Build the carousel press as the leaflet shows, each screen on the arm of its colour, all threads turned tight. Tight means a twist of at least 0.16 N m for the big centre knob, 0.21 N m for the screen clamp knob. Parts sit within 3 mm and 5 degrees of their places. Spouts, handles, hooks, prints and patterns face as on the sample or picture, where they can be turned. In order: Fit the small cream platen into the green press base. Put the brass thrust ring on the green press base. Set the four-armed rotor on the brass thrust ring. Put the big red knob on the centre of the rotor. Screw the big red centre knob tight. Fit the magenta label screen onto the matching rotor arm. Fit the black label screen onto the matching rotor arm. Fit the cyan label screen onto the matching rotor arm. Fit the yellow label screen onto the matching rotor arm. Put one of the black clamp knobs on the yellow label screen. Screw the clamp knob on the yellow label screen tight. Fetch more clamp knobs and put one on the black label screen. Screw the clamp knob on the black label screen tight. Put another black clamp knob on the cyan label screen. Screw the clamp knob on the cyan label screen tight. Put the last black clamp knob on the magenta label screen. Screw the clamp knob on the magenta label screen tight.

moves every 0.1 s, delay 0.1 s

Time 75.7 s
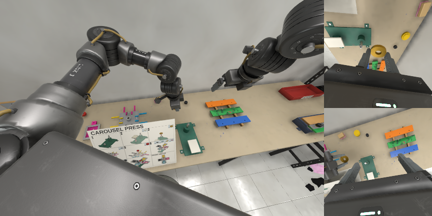C552 R573586341504589545600492506110e617511273 L524629347526595519500480598040e452545349 E520552

R510500495e506500494 L536513480489512496500
R503500499500501500500e502499497 L525522487490508497500
Re501500499 L515530492493505498500
L509535494495504498500
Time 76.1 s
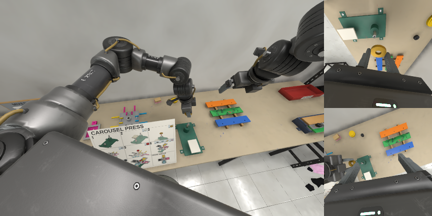C552 R577586339506589545600492502110e619511271 L538635340532595502514494599040e459555348 E520552

L507536495497503498500
L505533496498502499500
L504527497498501499500
L502519498498501499500
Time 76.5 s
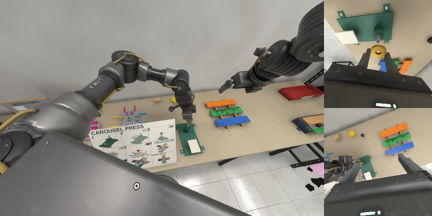C552 R577586339506589545600492502110e619511271 L541648338533594497517497598040e460564347 E520552

L501511499
hold
hold
hold
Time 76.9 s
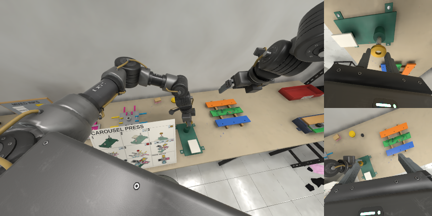C552 R577586339506589545600492502110e619511271 L542654338534594494518499598040e460568347 E520552

hold
L500500500
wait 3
L500501499
L500502499
L500506499
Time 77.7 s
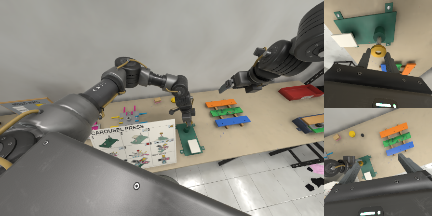C552 R577586339506589545600492502110e619511271 L542654338534594495518499598040e460568347 E520552

L500508500
L500511500
L500511500
L500509499
